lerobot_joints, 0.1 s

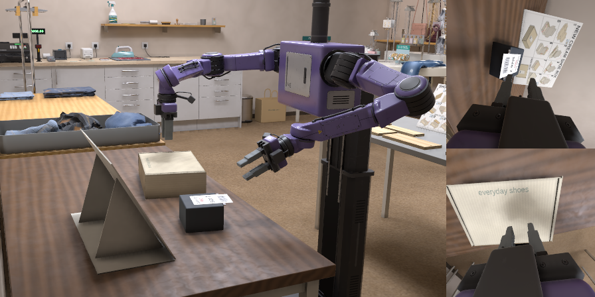R joints 85 22 89 70 -61 -103 80, 589 -93 975, 1 -1 -100, 2 -100 1, 30. L joints 114 102 28 135 -31 49 -8, 462 354 958, 90 4 -43, 43 2 90, 35. Torso joints 816. Base. Camera 1010 1717 1379, -32 -92 -24, -94 33 2
{"right_j1.pos": 85.2, "right_j2.pos": 21.5, "right_j3.pos": 88.8, "right_j4.pos": 69.9, "right_j5.pos": -61.2, "right_j6.pos": -103.4, "right_j7.pos": 80.0, "right_grip.pos": 32, "left_j1.pos": 114.1, "left_j2.pos": 101.6, "left_j3.pos": 27.7, "left_j4.pos": 135.5, "left_j5.pos": -30.7, "left_j6.pos": 48.5, "left_j7.pos": -7.8, "left_grip.pos": 37, "t1.pos": 816.4, "forward.pos": 0.0, "left.pos": 0.0, "turn_left.pos": 0.0}

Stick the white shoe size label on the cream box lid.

{"right_j1.pos": 85.4, "right_j2.pos": 21.9, "right_j3.pos": 88.6, "right_j4.pos": 71.1, "right_j5.pos": -61.2, "right_j6.pos": -103.5, "right_j7.pos": 80.8, "right_grip.pos": 32, "left_j1.pos": 113.8, "left_j2.pos": 102.6, "left_j3.pos": 28.0, "left_j4.pos": 135.7, "left_j5.pos": -30.8, "left_j6.pos": 48.1, "left_j7.pos": -8.2, "left_grip.pos": 37, "t1.pos": 816.3, "forward.pos": 0.8, "left.pos": 0.0, "turn_left.pos": -0.2}
